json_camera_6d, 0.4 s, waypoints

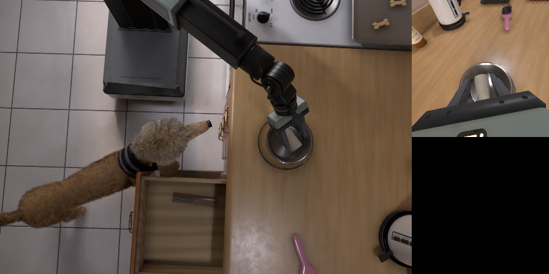R 280 6 934, 38 60 70, -81 59 -7, 54. Camera 1925, 1 -10 -100
{"arm": {"position": [0.280, 0.006, 0.934], "rotation": [0.451, 0.541, -0.710, -0.808, 0.586, -0.067], "gripper": 0.054}}

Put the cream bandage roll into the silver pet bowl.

{"arm": {"position": [0.280, 0.002, 0.888], "rotation": [0.457, 0.551, -0.698, -0.808, 0.586, -0.066], "gripper": 0.054}}
